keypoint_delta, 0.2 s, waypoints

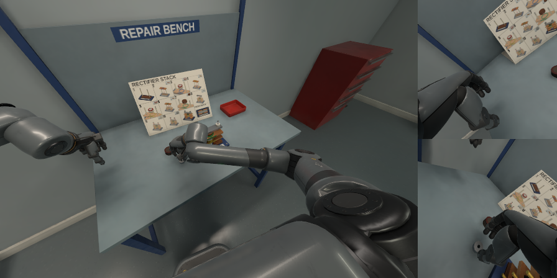R -135 536 393, 0 100 0, -79 0 61, 36, tips 16 21 124, 26 73 125, 6 73 125, -13 40 67. L -405 421 314, 0 100 1, 46 1 -89, 53, tips 17 -11 123, 27 -81 125, 6 -81 124, -13 -40 66. Base. Head -20 47. Camera 593, 0 73 68, 100 0 0

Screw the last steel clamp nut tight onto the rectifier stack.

R500518499493500506507500494t500505500i500495500m500495500r500500500 L500500500t500500500i500499500m500499500r500500500 B500500500 E501500
